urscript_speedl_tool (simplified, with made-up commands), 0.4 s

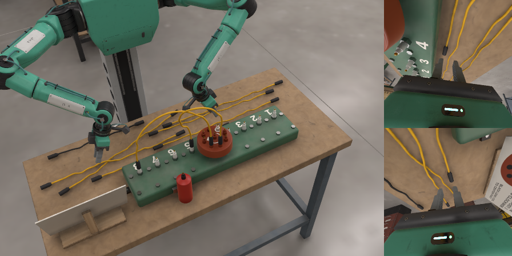R -433 1215 1014, -29 93 -23, 36 -12 -92, 25. L 34 1212 1245, 37 92 15, -50 6 86, 25. Base. Camera 1320, -4 72 69, 100 5 0

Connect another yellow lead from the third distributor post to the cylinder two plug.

right: speedl(in_tool([0.037, 0.015, 0.077, 0.14, -0.30, -0.27]), a=5)
right: rq_move(197)
left: speedl(in_tool([0.016, -0.023, 0.095, -0.05, -0.25, 0.21]), a=5)
left: rq_move(197)
set_base([0.000, 0.000, 0.000])
